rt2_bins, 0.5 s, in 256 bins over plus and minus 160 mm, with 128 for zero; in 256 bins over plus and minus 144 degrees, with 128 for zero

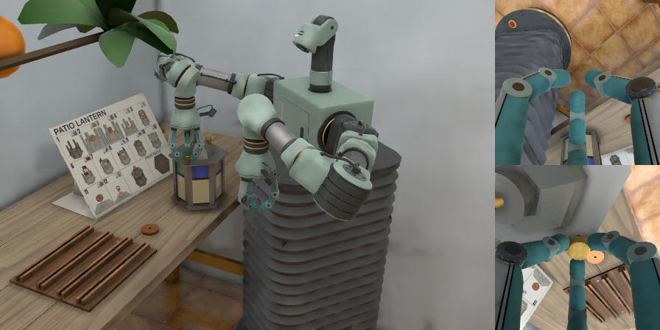R 378 -155 193, 0 0 -100, 38 92 0, 23, tips 0 -19 146, 18 10 146, -17 9 146. L 337 235 209, 0 0 -100, 90 44 0, 19, tips 0 18 146, 15 -9 146, -14 -9 147. Base. Camera 831 1256 854, -38 -82 -43, -91 41 1

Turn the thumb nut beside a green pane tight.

0 128 128 129 128 128 182 206 128 127 128 130 129 128 127 129 128 128 128 128 128 128 128 220 128 128 128 128 128 128 128 128 128 128 128 128
